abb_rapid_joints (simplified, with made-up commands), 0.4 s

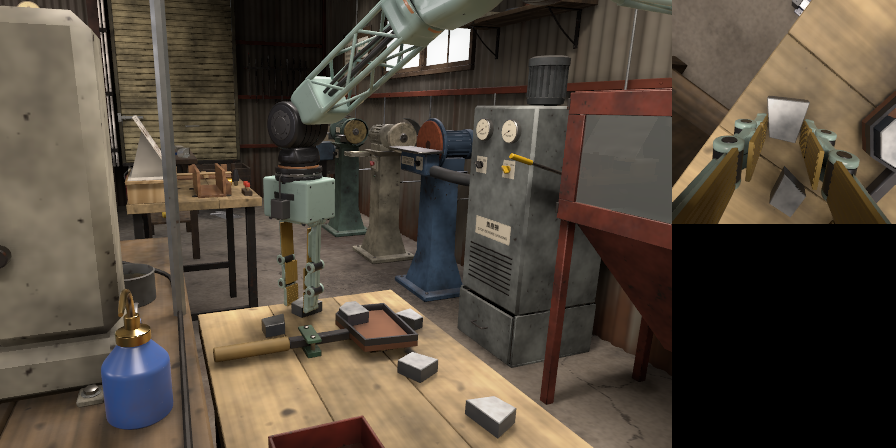R joints -28 68 56 0 57 88, 945 482 41, 0 0 -100, -87 -50 0, 41. Torso joints 151. Base. Camera 52 735 413, 91 -34 -23, -34 -94 1
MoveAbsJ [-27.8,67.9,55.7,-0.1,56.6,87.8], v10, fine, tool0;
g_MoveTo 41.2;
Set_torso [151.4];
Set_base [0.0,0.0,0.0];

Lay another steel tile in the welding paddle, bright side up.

MoveAbsJ [-27.3,63.2,60.9,0.0,55.8,67.9], v150, fine, tool0;
g_MoveTo 30.5;
Set_base [0.2,0.0,0.0];
